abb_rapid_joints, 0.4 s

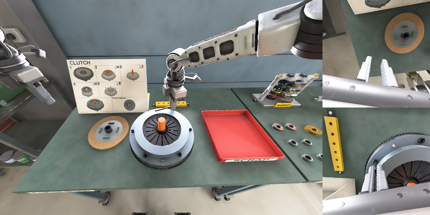R joints 112 12 -126 84 -62 64 129, 479 -53 141, 0 0 -100, -95 -33 0, 5. L joints 78 72 -62 95 -92 108 1, 419 419 233, 0 0 -100, -34 -94 0, 24. Torso joints 465. Base. Head 0 45. Camera 121 0 490, 71 0 -71, 0 -100 0
T_ROB_R: MoveAbsJ [112.1,11.6,-126.1,83.6,-61.9,64.1,129.3], vmax, fine, tool0;
T_ROB_R: g_MoveTo 5.4;
T_ROB_L: MoveAbsJ [78.3,72.4,-61.6,94.9,-92.0,107.6,1.2], vmax, fine, tool0;
T_ROB_L: g_MoveTo 23.7;
Set_torso [464.5];
Set_base [0.0,0.0,0.0];
Set_head [0.1,45.0];

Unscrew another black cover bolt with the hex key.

T_ROB_R: MoveAbsJ [110.5,13.2,-123.3,84.4,-65.0,65.6,112.3], vmax, fine, tool0;
T_ROB_R: g_MoveTo 0.4;
T_ROB_L: MoveAbsJ [78.3,72.4,-61.6,94.7,-92.0,107.6,1.1], vmax, fine, tool0;
Set_base [0.0,0.1,0.0];
